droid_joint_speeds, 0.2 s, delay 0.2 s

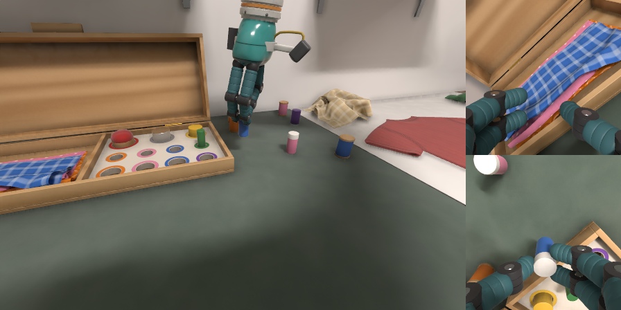R joints 80 66 -53 108 79 -87 -72, 510 -206 87, 11 8 -99, -65 76 -1, 12, tips 0 -16 145, 12 14 146, -12 13 147. L joints 15 3 8 139 11 -69 39, 485 243 84, 88 -10 -47, -41 -66 -63, 29, tips 0 24 145, 12 -23 147, -12 -23 147. Torso joints 414. Base. Head -24 30. Camera 183 -37 209, 79 -35 -50, -41 -91 0

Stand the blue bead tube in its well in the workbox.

[0.14, -0.38, -0.12, -0.04, -0.14, -0.10, 0.25, 1.00, 0.000, 0.000, 0.000, 0.000, 0.000, 0.000, 0.000, 0.000, 0.000, 0.00, 0.00, 0.00, 0.00, 0.00, 0.00, 0.00, 0.76, 0.000, 0.000, 0.000, 0.000, 0.000, 0.000, 0.000, 0.000, 0.000, 0.000, 0.000, 0.000, 0.00, 0.00, 0.00]
